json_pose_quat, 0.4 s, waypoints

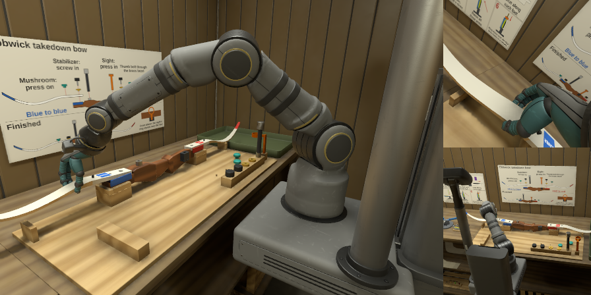R 583 279 99, 0 14 -99, 100 0 0, 31, tips 14 17 105, 19 60 105, 4 61 105. Base. Camera -30 577 388, 50 -82 -29, -85 -53 3
{"arm": {"position": [0.583, 0.279, 0.099], "rotation": [0.050, -0.705, -0.706, -0.051], "gripper": 0.031, "thumb": [0.014, 0.017, 0.105], "index": [0.019, 0.060, 0.105], "middle": [0.004, 0.061, 0.105]}, "base": [0.000, 0.000, 0.000]}

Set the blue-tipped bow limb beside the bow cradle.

{"arm": {"position": [0.583, 0.281, 0.089], "rotation": [0.031, -0.702, -0.712, -0.024], "gripper": 0.016, "thumb": [0.016, 0.046, 0.095], "index": [0.017, 0.041, 0.099], "middle": [0.003, 0.050, 0.102]}}
